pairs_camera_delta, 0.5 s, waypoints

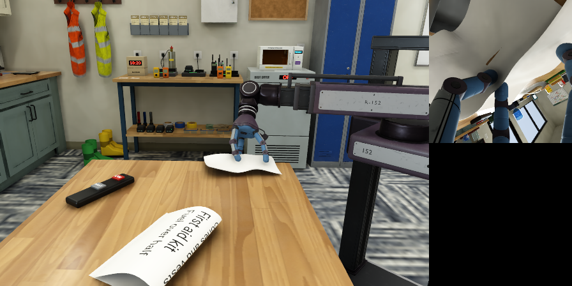R 81 47 981, -17 88 -45, 15 -42 -89, 52, tips 0 -13 148, 69 40 147, -7 6 148. Camera 1260, 1 -95 -31

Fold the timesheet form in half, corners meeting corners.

position x=+0 y=+0 z=-1 rotation rx=-0.3 ry=-0.1 rz=+0.0 grip=-5 thumb thumb_x=+0 thumb_y=+20 thumb_z=-8 index index_x=+1 index_y=+0 index_z=-1 middle middle_x=+1 middle_y=-1 middle_z=-1
